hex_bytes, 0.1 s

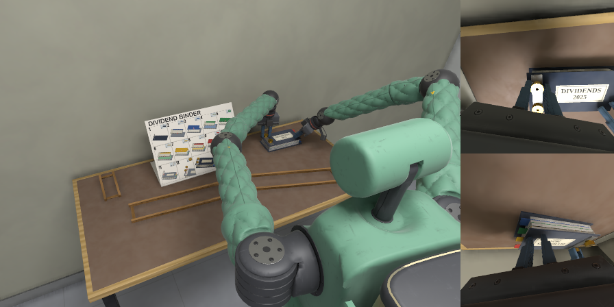R 375 942 1380, -51 78 35, -57 0 -82, 16. L 209 935 1373, 0 100 0, 99 0 14, 24. Base. Camera 996, 1 61 79, 100 -2 0

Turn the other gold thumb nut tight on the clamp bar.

800800800800800800DAC7FF80080080A80FA79DA3800800800
